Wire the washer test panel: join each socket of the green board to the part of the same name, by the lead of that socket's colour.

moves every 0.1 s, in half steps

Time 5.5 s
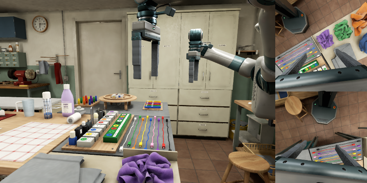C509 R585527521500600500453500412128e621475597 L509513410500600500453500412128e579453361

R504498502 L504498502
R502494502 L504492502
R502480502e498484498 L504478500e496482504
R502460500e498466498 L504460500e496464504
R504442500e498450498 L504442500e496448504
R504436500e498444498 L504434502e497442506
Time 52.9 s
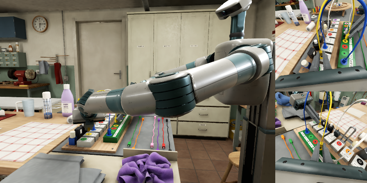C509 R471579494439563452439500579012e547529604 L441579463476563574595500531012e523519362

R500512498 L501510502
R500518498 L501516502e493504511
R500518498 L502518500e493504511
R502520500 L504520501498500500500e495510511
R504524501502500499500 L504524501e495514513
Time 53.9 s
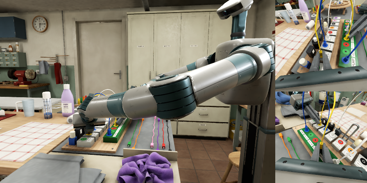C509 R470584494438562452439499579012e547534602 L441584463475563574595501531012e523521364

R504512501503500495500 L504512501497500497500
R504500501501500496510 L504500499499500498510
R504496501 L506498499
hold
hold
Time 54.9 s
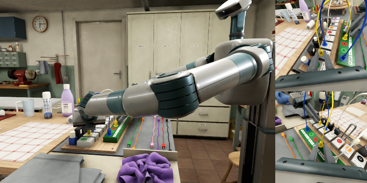C509 R474580497439563452438500579022e549530607 L442580459476564573595500531022e525518359

R571446579517486481500e524394563 L567436436477510492500
R566460586523482473500e518384552 L578448449465512490500
R554478583528480468500e508384535 L580464466460514488500
R543490578531478466500e500398516 L579478480458514488500
R536498572533478467500e491412502 L575486487455514489500
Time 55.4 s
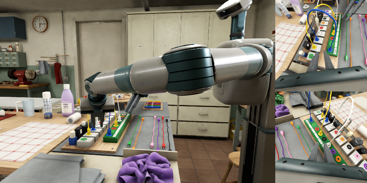C509 R486573513456579458430499571022e553509617 L457570448485579559597500524022e529502351

R533500568535476467500 L574490491455514489500
R532504565534478469500 L573492495455514491500
R530504563536476470500 L572494499457514492500
R526508562536478472500 L572496501456514494500
R524510561538478472500 L569498502456514494500
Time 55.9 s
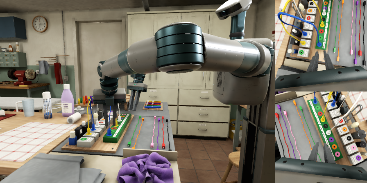C509 R492574526481595474419500558022e550496615 L472569447495594533599500514022e525491357

R524510561539478474500 L567500502454514493500
R524510561539478476500 L565502503454514495500e460452571
R524512561540478479500 L563504505456514496500
R522512561540478479500 L561506504455512497500
R522510561542478481500e464476452 L556510505455512497500
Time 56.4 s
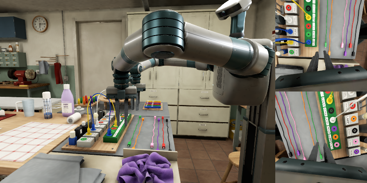C509 R496576539500600499411500545022e544491608 L485570448500600502600500505022e517482370

R523512559544476482500 L550512508453512499500
R523512559543476484500 L539518509453512499500
R523514559543478486500 L530522511452512501500
R523516559543478486500 L520528513454512501500
R523516557544478488500 L513534513454512501500
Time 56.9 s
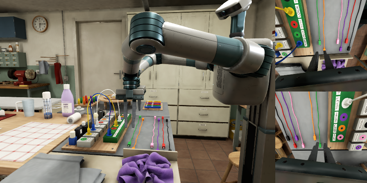C509 R501580551509595530404500530022e538488599 L492574450499595469600500496022e509478393

R521518557544478488500 L507542514454512503500
R520520552543478492500 L500546516454510503500
R518524545539480493500 L496546517460508505500
R516526537534484494500 L496546516466508504500
R513530524524490495500 L497542512476506505500
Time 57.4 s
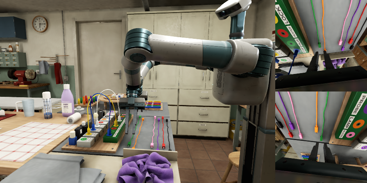C509 R504584561509583555401500516022e533490591 L492583453495583444599499490022e503485419

R509530513515494497500 L501538506
R505522503 L500524502
hold
L502502499500500500500
L502500499
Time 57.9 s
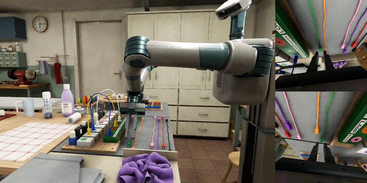C509 R505589564508578562401500512022e531493588 L492589454492578438599500488022e503490425

hold
hold
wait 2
R500498498 L501498496
hold
hold
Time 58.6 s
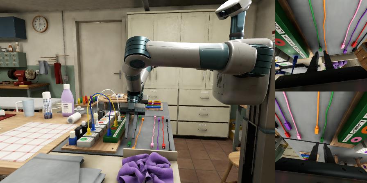C509 R505589564508578562401500512022e531493588 L491589454492578438599500488022e503490425

hold
hold
R503508497 L500508498
R501518494 L500518498
R501526494 L499526498
R501526496 L499526498
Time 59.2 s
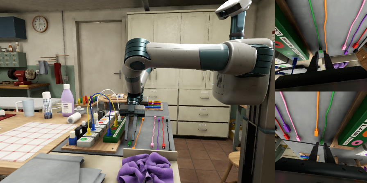C509 R505592563508578562401501512022e530495587 L491592454493578437599500488022e503492425

R500522498 L500524498
R502518499 L502518499
R502510499 L502512500
R502506499 L502506500
hold
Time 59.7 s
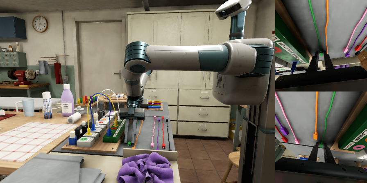C509 R505595563508578562401500512022e530497586 L491595453492578437599500488022e503495426

hold
hold
R502498500500500500478 L502498499500500500478
hold
hold
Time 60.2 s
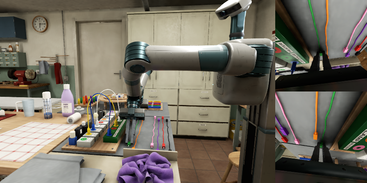C509 R505595563508578562401500512012e530497586 L491595453492578437599500488012e503495426

hold
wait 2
R502480499495500503500e504482507 L502480500506500499500
R501462494487500503500 L502460500513500499500e501466469
R497442485476504505500 L507434498525496498500e504442431
R496436472466508504500 L513418491536494496500e510432398
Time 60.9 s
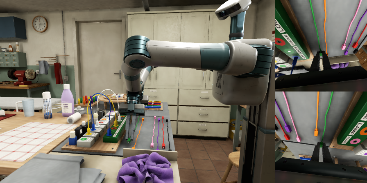C509 R505589562507583556401500513012e532493589 L491589454493583444599500488012e503490421

R493440461459514507500 L512414484542490496500
R489448452457516508500 L509418480544486496500
R486458445457518508500 L499426477544484496500
R485466441456520510500 L489434477546482497500
R484472437456522510500 L475442475546482499500
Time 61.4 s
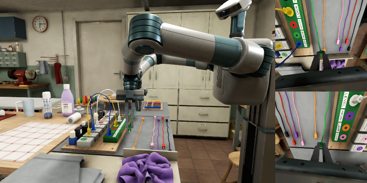C509 R502581553507595531403500524012e539488600 L492574450499595470600500497012e508479393

R485476435458522512500 L465450473545480501500
R483478432457522514500 L455456475545480503500
R482480430459520515500 L448460475542478504500
R480482427459522517500 L442466476542478504500
R481482424461522517500 L438470477542478506500
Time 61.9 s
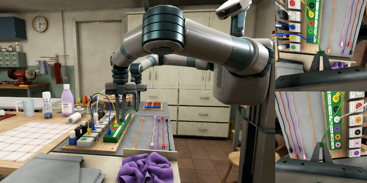C509 R498576537499600498408500540012e544490607 L481565445500600504599500513012e518480369

R480482419460522519500e516520520 L435476478543476508500e543526426
R479482415460522519500 L432480482543476510500
R478482410462522522500 L431486486542476512500
R475482408461522524500 L429490489540476512500
R472484403463524524500 L426496492540476514500
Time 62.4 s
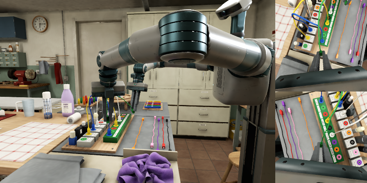C509 R493573519482595473416500554012e546495610 L467562441490594532595499530012e527486355

R467484397463524524500 L425500496539474516500
R463484390465524526500e479544474 L425504503539474518500e516534477
R458484383464524528500e471554460 L428510509539474518500e513544479
R452486375466524529500e462564444 L428514516537474519500
R444490373469524527500e457578430 L433522521535474519500
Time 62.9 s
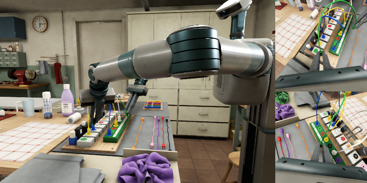C509 R484570495460581457427500568012e542504605 L451564443472580553588499547012e531495349

R432494372473524528500e456588419 L436526526532474520500
R426502381475522529500e460594410 L442536527530474520500
R427516400477520525500e469594414 L453546526526478519500
R436530423483516521500 L464556522521482515500
R457540455490512514500 L480556516
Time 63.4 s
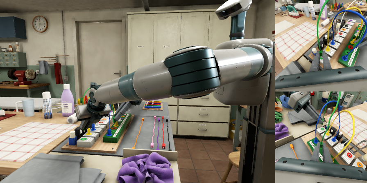C509 R469573473441565452437501578012e534522588 L440573447454565561580499560012e531505349

R478542480 L491550510505494505500
R495534497 L499532506
R502522500500500502500 L503518505
L503508503
hold
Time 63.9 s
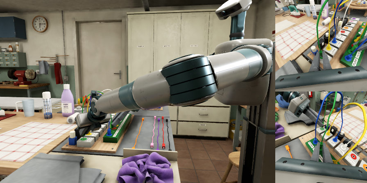C509 R468579472439563452439500579012e535530585 L439579448453563561579500561012e530509351

R501500502
hold
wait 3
R503498503 L503496503
R503498505 L505494505
hold
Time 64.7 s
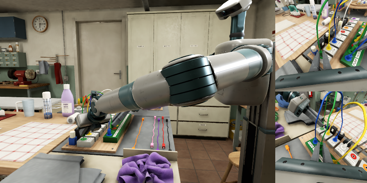C509 R468579472439563453439500579012e535530585 L439579448453563561579500562012e530509351

hold
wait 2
R502504500 L501504502
R500510498 L501510502
R500516498 L501516502
R502518499 L501518502
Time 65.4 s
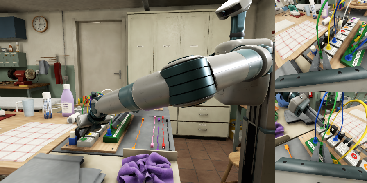C509 R468581472439563453439500579012e535531585 L439581448453563561579500561012e530510351

R502522500500500500500e501508496 L504520501
R504526501500500498500 L504524501498500500500
R503532503 L506532501497500497500
R503538503503500495500 L504538501
R503538503504500493500 L504536501495500495500
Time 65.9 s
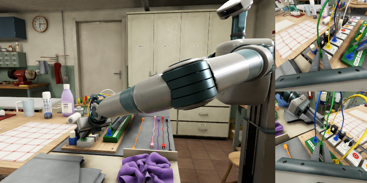C509 R468582472438562452439499579012e536533584 L439583448452562561579500562012e529512352

hold
hold
hold
hold
R503512503503500495500 L506514501497500497500
R503500503501500496510 L506502501499502498510
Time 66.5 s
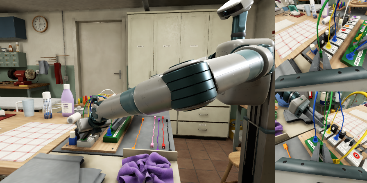C509 R468583472438562452439500579012e536534584 L439584448452562561579500562012e529513352

R503496503 L506498501
hold
hold
R509490504 L508490500
R518482512 L515482489
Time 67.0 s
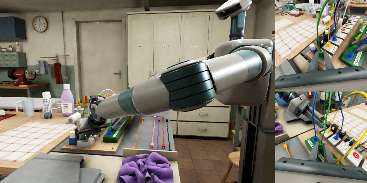C509 R468583472439563452439500579022e536533585 L439584448453563562579500561022e530512352

R529470524 L525470475
R553454544503498497500e511456548 L545452459497502497500
R575446565508494492500 L568444450491506494500
R591450584516488483500 L589448456480512487500
R596462595523482475500 L601460467472516481500e525446471
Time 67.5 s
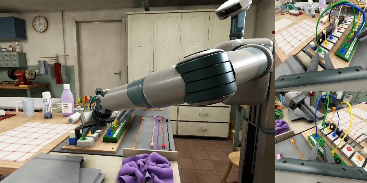C509 R478575481442567453437500577022e539524595 L448576440456567560581500559022e537506343

R594478597528480468500 L603476484466520477500e504446493
R586488595531478466500 L598488493463522475500
R581498590533478467500 L595498500461524476500
R578502587533476467500e515414530 L594504504459524476500
R574506586535476467500 L593506508458524478500
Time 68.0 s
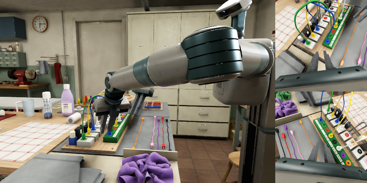C509 R496572500465586462426499567022e543504606 L468573438476586545589500546022e537496343

R572506583536476470500 L590508511458524479500
R571508583538476470500 L587510513457524481500
R569510582538476472500 L585510512455522483500
R567512580540478473500 L583510514454522485500
R567512580539478474500 L585512514454522485500e439464582
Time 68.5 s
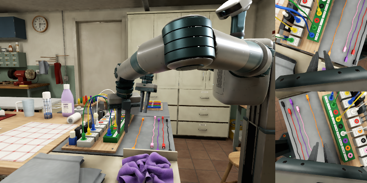C509 R509574517488598482416500554022e544493608 L486575440493598519595500531022e528489353

R568512578541478477500 L585512514456524487500e440468588
R568512578543476477500 L585512514456524487500e440470597
R568514578542478479500 L585512514455522489500e440478603
R568514578544478480500 L585512514455522491500e441478615
R566512578544478482500e480480471 L585514514454522493500
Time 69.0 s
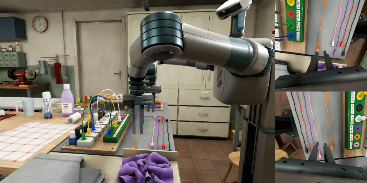C509 R523577533504599511408500539022e542488605 L503578443502599488599500515022e516483372

R566514578543476484500e479486468 L585514514454524495500
R566514576543476486500e477490466 L583514514455522497500
R566516576545478486500 L583516516455522497500
R565520573544478488500 L583518516455522499500
R563522571544478490500 L582520518457522500500
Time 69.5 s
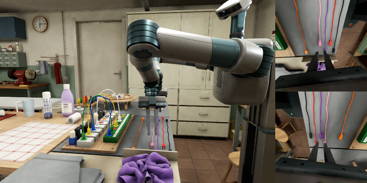C509 R536581549510590541403500524022e537486598 L520581446499590457600500499022e506482401

R557526561541480491500 L574524516461520501500
R547526551534484494500 L564526515467516502500
R533530533526490496500 L545528511477512503500
R521530517515494497500 L527530507487506501500
R511522507 L514522501494502501500
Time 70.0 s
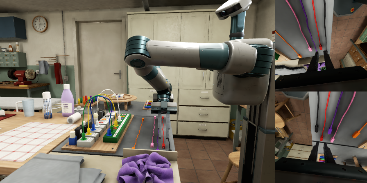C509 R545586558508579561401500513022e532493590 L531586449493579439599500488022e503490427

R504512499
L502502499500500500500
hold
hold
hold
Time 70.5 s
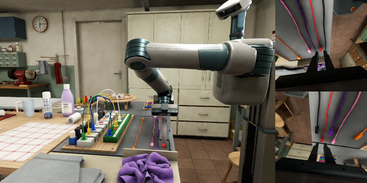C509 R545589559508578562401500513022e532494589 L532589449492578437599500488022e503492428

hold
L500500498
R501498496 L499502496
hold
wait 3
R502508499 L502508500
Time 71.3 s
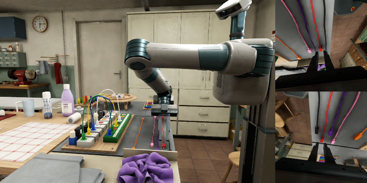C509 R545589558508578562401500513022e532494589 L531589449492578438599500488022e503492427

R502518499 L502518499
R501526496 L500524498
R501528496 L500526498
R501524496e494514490 L500522498
R502518499 L502518499
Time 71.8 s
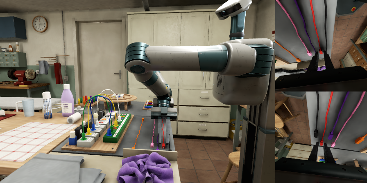C509 R545593558508578562401501513022e531498588 L531593449493578437599500488022e503496428

R502512500 L502512499
hold
L502502500
hold
R502498499500500500478 L502500500500500500478
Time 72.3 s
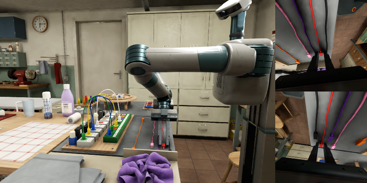C509 R545595558508578562401500513022e531499588 L531595449492578437599500488022e503497428

hold
hold
hold
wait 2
R500480498493500502500 L502480499506500499500
R497462495487500503500 L500462500515500497500
